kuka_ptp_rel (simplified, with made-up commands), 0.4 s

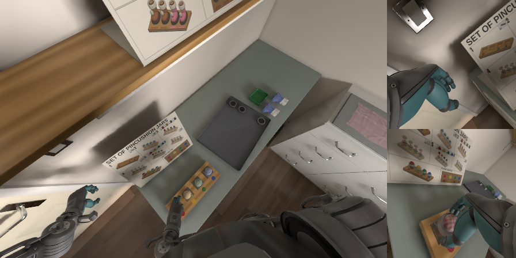R joints -15 -4 -82 90 -51 -104 106, 110 117 83, 1 0 -100, 86 -51 1, 66, tips 15 7 124, 23 87 125, 7 87 125, -10 41 65. L joints -23 117 -41 138 -12 -45 134, 296 429 209, 0 2 -100, -96 -28 -1, 29, tips 15 -25 124, 24 -69 125, 6 -69 126, -10 -40 66. Torso joints 614. Base. Head -19 69. Camera 213 -18 872, 34 -12 -93, -33 -94 0

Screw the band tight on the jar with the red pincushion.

R: PTP_REL {A1 1.95, A2 3.24, A3 -2.40, A4 3.18, A5 1.31, A6 3.52, A7 -6.33}
R: GRIP(65.2)
L: PTP_REL {A1 -0.05, A2 -0.06, A3 0.08, A4 0.01, A5 0.05, A6 -0.04, A7 -0.06}
L: GRIP(29.4)
